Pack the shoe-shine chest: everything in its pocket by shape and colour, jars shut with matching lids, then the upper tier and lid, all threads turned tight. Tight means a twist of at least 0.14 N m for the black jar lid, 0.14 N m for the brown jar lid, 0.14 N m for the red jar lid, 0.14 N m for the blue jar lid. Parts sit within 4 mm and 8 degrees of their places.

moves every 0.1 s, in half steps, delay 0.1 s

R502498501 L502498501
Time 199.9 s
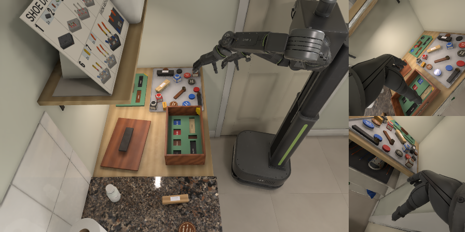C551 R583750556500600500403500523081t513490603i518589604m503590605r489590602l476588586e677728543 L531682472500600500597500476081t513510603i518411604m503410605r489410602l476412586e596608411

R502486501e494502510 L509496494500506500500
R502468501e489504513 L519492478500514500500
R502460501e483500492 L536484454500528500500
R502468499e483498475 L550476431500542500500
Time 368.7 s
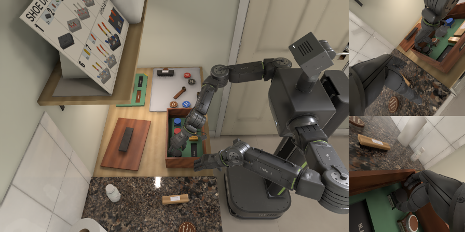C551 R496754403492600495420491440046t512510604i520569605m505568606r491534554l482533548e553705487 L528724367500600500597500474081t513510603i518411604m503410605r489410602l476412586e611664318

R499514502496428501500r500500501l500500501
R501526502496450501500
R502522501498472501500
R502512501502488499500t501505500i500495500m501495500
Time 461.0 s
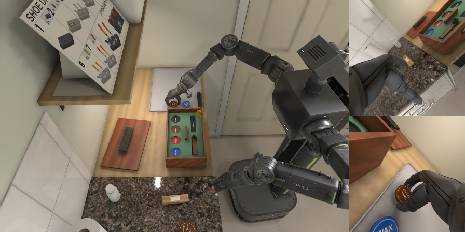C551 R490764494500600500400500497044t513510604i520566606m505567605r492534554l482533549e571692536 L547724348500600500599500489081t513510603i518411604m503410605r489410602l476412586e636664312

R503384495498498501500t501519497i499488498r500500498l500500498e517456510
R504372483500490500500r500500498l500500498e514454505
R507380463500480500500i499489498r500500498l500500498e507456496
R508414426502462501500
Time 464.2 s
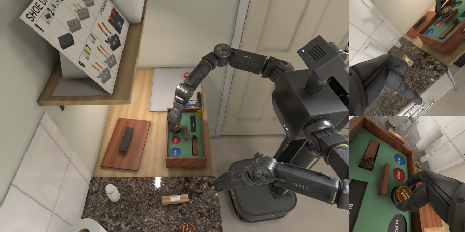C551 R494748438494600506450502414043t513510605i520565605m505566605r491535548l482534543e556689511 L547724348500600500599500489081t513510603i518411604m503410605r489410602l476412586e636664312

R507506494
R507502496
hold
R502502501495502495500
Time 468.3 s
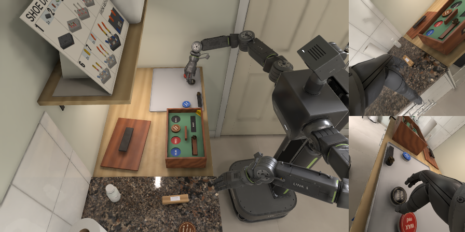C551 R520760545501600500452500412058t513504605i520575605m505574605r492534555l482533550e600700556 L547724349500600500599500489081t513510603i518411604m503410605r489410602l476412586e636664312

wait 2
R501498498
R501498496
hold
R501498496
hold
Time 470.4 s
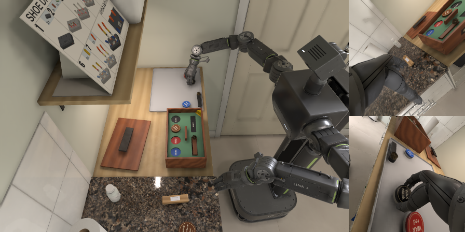C551 R520766544500600500452500412045t513510605i520567605m505568605r492534555l482533550e599701556 L547724348500600500599500489081t513510603i518411604m503410605r489410602l476412586e636664312

R483444434501500502500t501519497i499489499m500491499l501500498
R474442399r500500498l501500498
R466446370503502503500r500500498
R461450357m500491498r500500498l500500498e461484483
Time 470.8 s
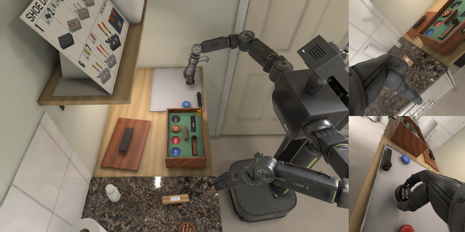C551 R518758536499600501452500412043t513512605i520567606m505567605r492533552l483533547e599700556 L547723349500600500599500489081t513510603i518411604m503410605r489410602l476412586e636664312

R462452353503502503500e448480474
R462454353501502504500r500500498l500500498e440478466
R462454353501502504500e434476459
R462456353501502504500e427474451
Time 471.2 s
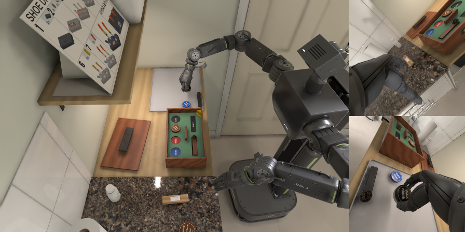C551 R511750512498600503451502413043t513511605i520567606m505567605r492533550l482533545e591697552 L547724348500600500599500489081t513510603i518411604m503410605r489410602l476412586e636663312

R461454351501500504500r500501498l500501499
R462454353503500503500
R463456357503500503500
R465462366501502504500
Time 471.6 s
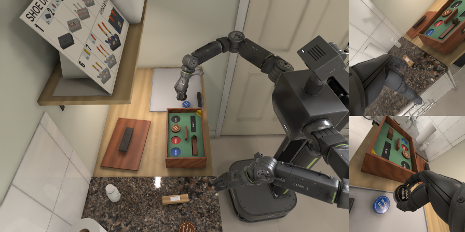C551 R503743487497600504451502413043t513511605i520567606m505567605r492534548l482534544e579692543 L547724348500600500599500489081t513510603i518411604m503410605r489410602l476412586e636664312

R471474390501502504500
R480486414e456480443
R484498430e462488448
R483508436501500504500
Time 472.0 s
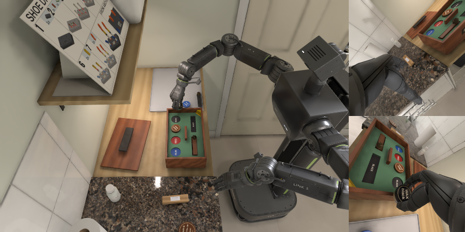C551 R498739467495600506450503413043t513511605i520567606m505567605r492534548l482534544e568689532 L547724348500600500599500489081t513510603i518411604m503410605r489410602l476412586e636664312

R485522442t502519497r500501499l500501499
R487532452
R494540469
R498544486
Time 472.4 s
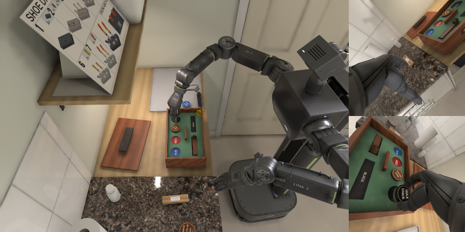C551 R495741457494600506450503413043t513511605i520567606m505567605r492535547l482535543e563689524 L547724348500600500599500489081t513510603i518411604m503410605r489410602l476412586e636663312

R501532496r499501500
hold
R502504501
hold
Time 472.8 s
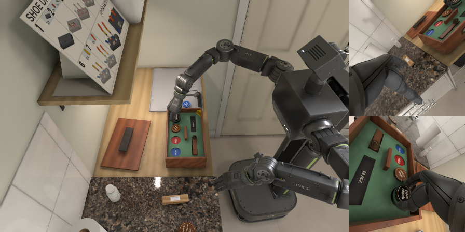C551 R494747455494600506450502413043t513511605i520567606m505567605r491536547l482535543e562691522 L547724348500600500599500489081t513510603i518411604m503410605r489410602l476412586e636663312

hold
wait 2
R503498503
R503498505
hold
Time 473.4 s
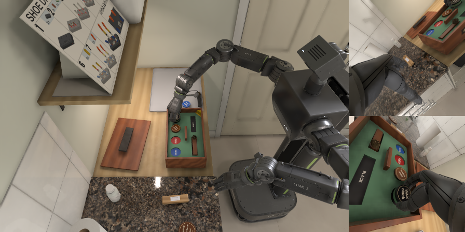C551 R494748455494600506450502413043t513511605i520567606m505567605r491536547l482535543e562691523 L547724348500600500599500489081t513510603i518411604m503410605r489410602l476412586e636663312

hold
hold
R502506499500502500500
R499512498
R503512497
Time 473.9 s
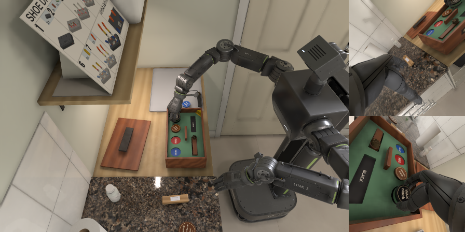C551 R494748456494600506449502414043t513511605i520567606m505567605r491536547l482535543e562692523 L547724348500600500599500489081t513510603i518411604m503410605r489410602l476412586e636663312

R505506497
R507502496
hold
R502502501495500497500
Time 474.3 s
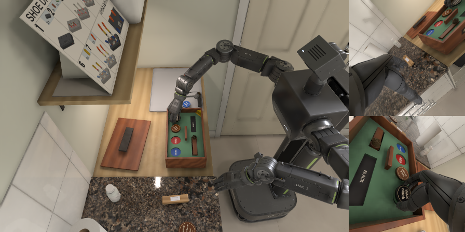C551 R495749455494600506449502414043t513511605i520566606m505567605r491536547l482535543e562692523 L547724348500600500599500489081t513510603i518411604m503410605r489410602l476412586e636663312

R499506504490500492500
R497510505489500490500
R497510505492500492500
hold
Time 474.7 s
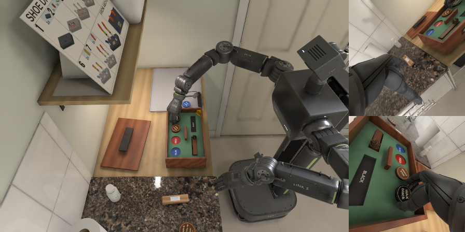C551 R494751455498600502449500414043t513511605i520566606m505567605r491536547l482535543e562694523 L547724348500600500599500489081t513510603i518411604m503410605r489410602l476412586e636663312

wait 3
Rt501515498i498492499m500494499
R503500503t500505500i499497500m500498500
R503498503t500499500i500501500m500501500
R503494503t500499500i501501500m500501500
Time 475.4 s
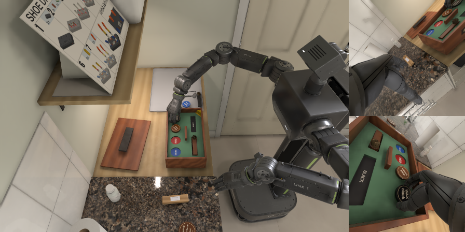C551 R494751455499600500449500414044t513510605i520567606m505567605r491536547l482535543e561695522 L547724348500600500599500489081t513510603i518411604m503410605r489410602l476412586e636663312

R502472501t500498500i500502500m500502500e499486498
R503448503t500498500i500502500m500502500e505472503
R506432521500504500500t500495500i500505500m500505500r500499501l500500501
R510432547500510500500t500495500i500506500m500505500r500498503
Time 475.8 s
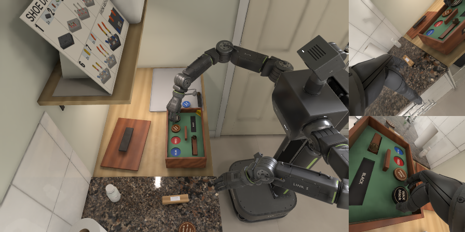C551 R494746456499600500449500414049t513508605i520569606m505570605r491536547l482535543e562693523 L547724348500600500599500489081t513510603i518411604m503410605r489410602l476412586e636663312

R517452591499518498500m500504500r500499505l500498504
R525474628498526499500r500499503l500499503
R529492654498530499500r500500502l501499505e578502593
R532498665500534500500r500500502e585502590
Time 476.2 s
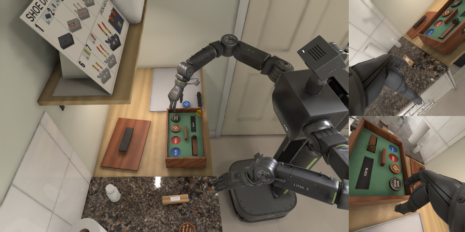C551 R497739471499600500440500420058t513504605i520575606m505574605r491534551l481534546e568690532 L547724348500600500599500489081t513510603i518411604m503410605r489410602l476412586e636663312

R533500667500534500500l501499502
R533500667500534500500r500500502l500500501
R533500667499534498500r500500502l500500501
R532498670501534498500l500500501
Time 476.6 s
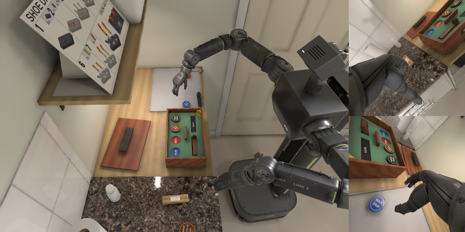C551 R502739499499600499425499433058t513504605i520575606m505574605r491534553l482533549e584691547 L547724348500600500599500489081t513510603i518411604m503410605r489410602l476412586e636664312

R532498670501536498500r500500502
R532500670502536499500
R532500670502534499500
R533502667501534498500
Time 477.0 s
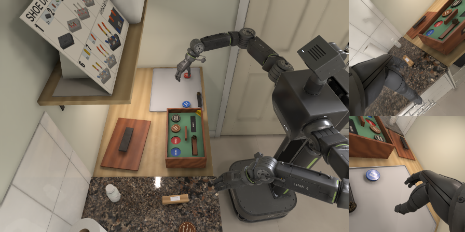C551 R507739527500600499413499450058t513504605i520575606m505574605r491534556l482533550e598695555 L547724348500600500599500489081t513510603i518411604m503410605r489410602l476412586e636664312

R531510661499532498500
R530528649500532500500
R521564614502524499500
R515596575502516499500
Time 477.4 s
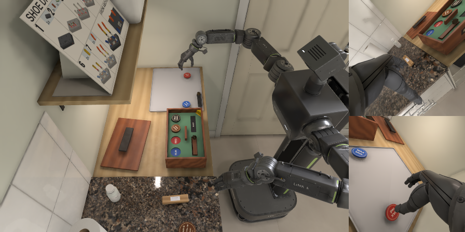C551 R512742553500600499406500467058t513504605i520575606m505574605r491534556l482533550e607697558 L547724349500600500599500489081t513510603i518411604m503410605r489410602l476412586e636664312

R508604537
R504590515
R503556503
hold
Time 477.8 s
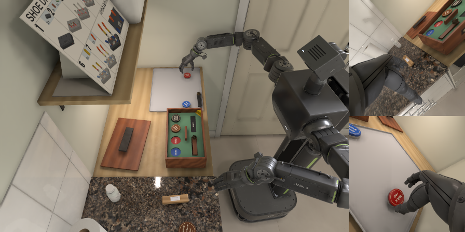C551 R513758561501600499404501471058t513504605i520575606m505574605r491534556l482533550e607700558 L547724349500600500599500489081t513510603i518411604m503410605r489410602l476412586e636664312

R504506499
hold
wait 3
R501498498
R501498496
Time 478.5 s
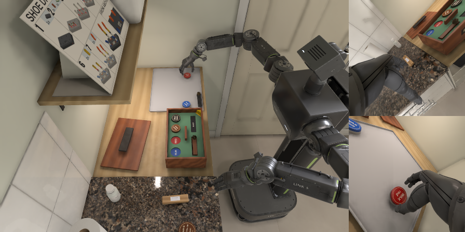C551 R513760561501600499404500471058t513504605i520575606m505574605r491534556l482533550e606700558 L547724349500600500599500489081t513510603i518411604m503410605r489410602l476412586e636664312

hold
R501498496
hold
hold
hold
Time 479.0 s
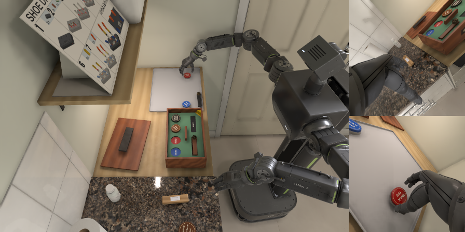C551 R513760560501600500404500471058t513504605i520575606m505574605r491534556l482533550e606700558 L547724348500600500599500489081t513510603i518411604m503410605r489410602l476412586e636664312

R502508499
R504520499501502502500
R504528499
R503528497t500502500i500499500m500497500
R501518498t500507500i500493500m500495500
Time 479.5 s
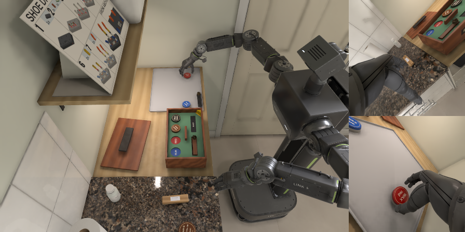C551 R513763560500600500404500472058t513504605i520575606m505574605r491534556l482533550e606700558 L547724348500600500599500489081t513510603i518411604m503410605r489410602l476412586e636664312

R502512499t500510500i500490500
R502504499t499504500m500495500
Rt499503500m500495500
Rt500503499i499498499m500498499
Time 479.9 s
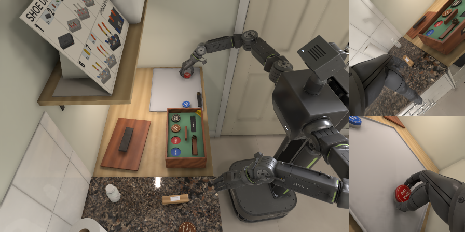C551 R513766560500600500404500472046t513510605i520568606m505569606r491534556l482533550e606701558 L547724348500600500599500489081t513510603i518411604m503410605r489410602l476412586e636664312

R503496497t501511499i499496499m500497499r500500498l501500498
R502476491500498500500t502518497i499493499m500494498
R500452477500496500500t502518497i499492499m500493498r500500497
R495436439502490501500t501519497i499489499m500490498l501500498
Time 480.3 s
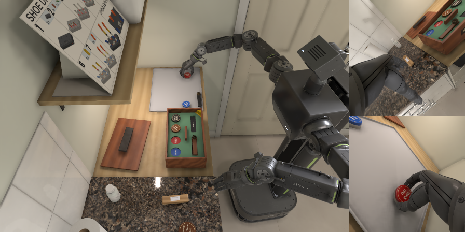C551 R513765560500600500404500472044t513511604i520567605m505568605r491534554l482533549e606701558 L547724349500600500599500489081t513510603i518411604m503410605r489410602l476412586e636664312

R488434400502484501500r500500498
R484442366502480501500r500500498l500500498
R481450348502476501500r500500498l500500498
R482456342501476502500
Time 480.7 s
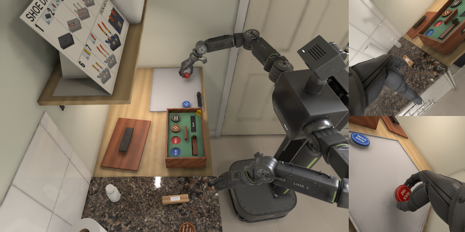C551 R511755546499600501406500465043t513512604i520567605m505567605r492534552l483533547e606699558 L547724349500600500599500489081t513510603i518411604m503410605r489410602l476412586e636664312

R481460340501474502500r500500498l500500498
R481460340501474502500e437482473 Le498500501
R481460340502474501500
R484460341502476501500r500501498l500501499
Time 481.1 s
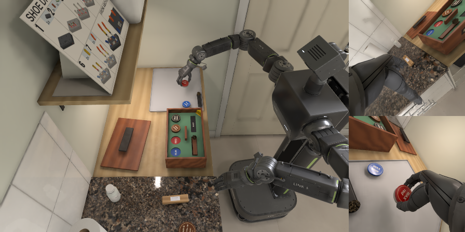C551 R507748520498600502412499452043t513511604i520566605m505567605r492534550l482533544e598698555 L547724348500600500599500489081t513510603i518411604m503410605r489410602l476412586e636664312

R484460341502476501500
R481460340501476502500
R481462340501476502500e412472432
R481468340501474502500
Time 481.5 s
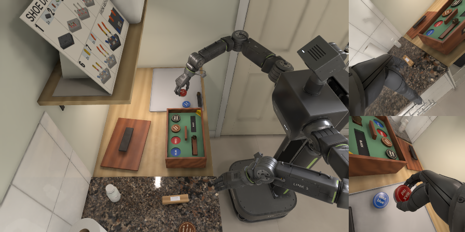C551 R504742493497600504420500440043t513511604i520566605m505567605r492534548l482534544e585694548 L547724348500600500599500489081t513510603i518411604m503410605r489410602l476412586e636664312

R483472339502474501500
R483480339502474501500
R483490337502476501500
R483498337502476501500e425492385
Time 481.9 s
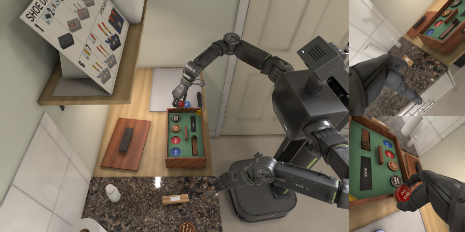C551 R500737466496600505430501429043t513511604i520566605m505567605r492534548l482534543e570690534 L547724348500600500599500489081t513510603i518411604m503410605r489410602l476412586e636664312

R481504338502476501500e430496374
R481510340501474502500e439500367
R483514347501476502500
R486524375501480502500
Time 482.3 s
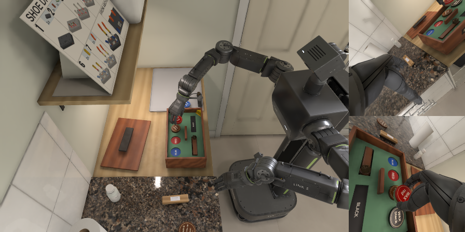C551 R496737439496600506441502419043t513511604i520566605m505567605r492534548l482534543e558689514 L547724348500600500599500489081t513510603i518411604m503410605r489410602l476412586e636664312

R491534411501486502500
R496546453
R497548482
R499536498
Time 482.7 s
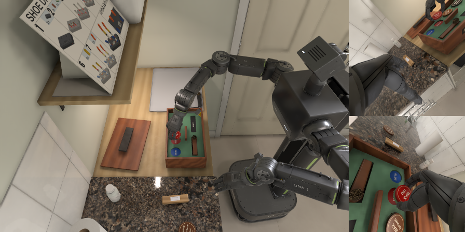C551 R494743421495600506449503414043t513511604i520566605m505567605r492534548l482534543e553693498 L547724348500600500599500489081t513510603i518411604m503410605r489410602l476412586e636664312

R501518502
hold
R503500503501500502500
hold
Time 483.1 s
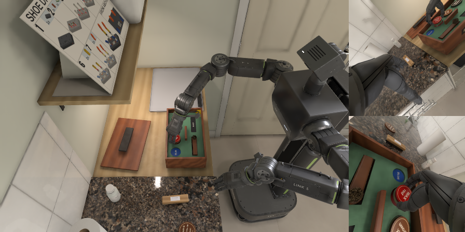C551 R494747420494600506449502414043t513511604i520566605m505567605r492534548l482534543e553695497 L547724348500600500599500489081t513510603i518411604m503410605r489410602l476412586e636664312

hold
hold
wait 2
R503500505
hold
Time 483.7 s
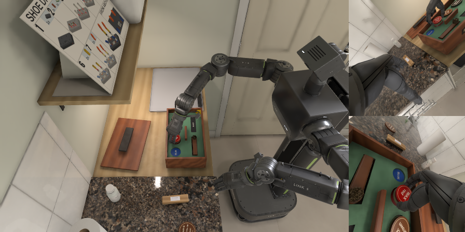C551 R494747421494600506449502414043t513511604i520566605m505567605r492534548l482534543e553695497 L547724348500600500599500489081t513510603i518411604m503410605r489410602l476412586e636664312

hold
hold
hold
R501506502498500499500
R501512502497500497500
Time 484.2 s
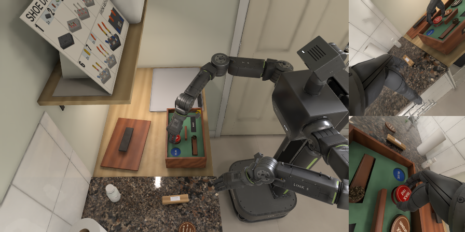C551 R494748421494600506449502414043t513511604i520566605m505567605r492534548l482534543e553695498 L547724348500600500599500489081t513510603i518411604m503410605r489410602l476412586e636664312

R504512499
R505506497
R507500496
R506500498
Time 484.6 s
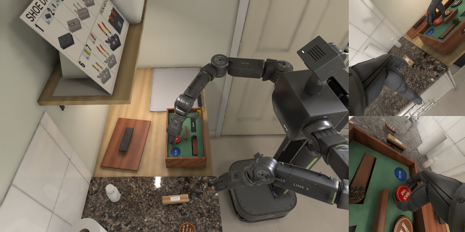C551 R494749420495600505449502414043t513511604i520566605m505567605r492534548l482534543e553697498 L547724348500600500599500489081t513510603i518411604m503410605r489410602l476412586e636664312

R503502503495500495500
R500506506492500492500
R498510507489500490500
R498510507492500492500
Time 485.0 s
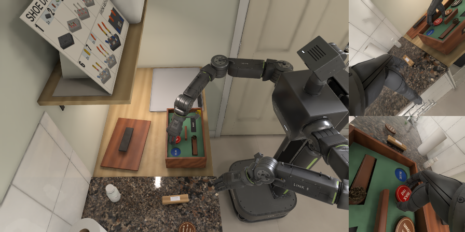C551 R494750420498600502449501414043t512511604i520566605m505567605r492534548l482534543e553698498 L547724348500600500599500489081t513510603i518411604m503410605r489410602l476412586e636664312

Rt503519497m499491499r500501499l500501499
hold
hold
hold
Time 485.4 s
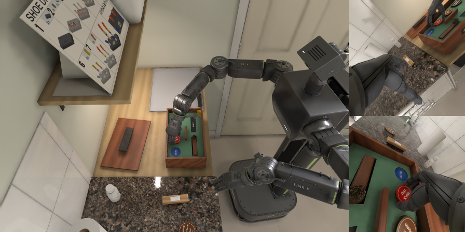C551 R494751421501600499449500414043t513511604i520566605m505567605r492535547l482535543e553700498 L547724348500600500599500489081t513510603i518411604m503410605r489410602l476412586e636664312

Rt501514498i500493499m500494499r500501500
R503500503t500505500i500497500m500498500r500501500
Rt500499500i500501500m500501500r500499500
R503494503t500499500i500501500m500501500r500499500
R503472503t500498500i500502500m500502500
R504448507t500498500i500502500m500502500
R510434522500506500500t500495500i500505500m500505500r500500501l500500501e506462523
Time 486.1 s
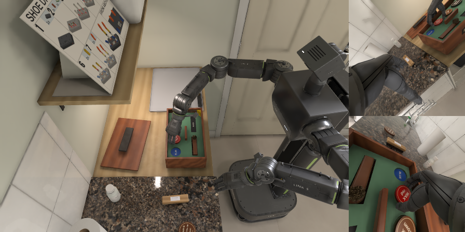C551 R494749421501600499449500414047t513509605i520568606m505569606r492535547l482535543e553699498 L547724348500600500599500489081t513510603i518411604m503410605r489410602l476412586e636664312

R522434544500514500500t499504500i500497500m501497500r500499508l501498508e513454548
R538454581500528500500m501495500e527454588
R551476617500540500500t500505500e543460617
R561490641499550498500t500505500i500495500m500494500l500500502
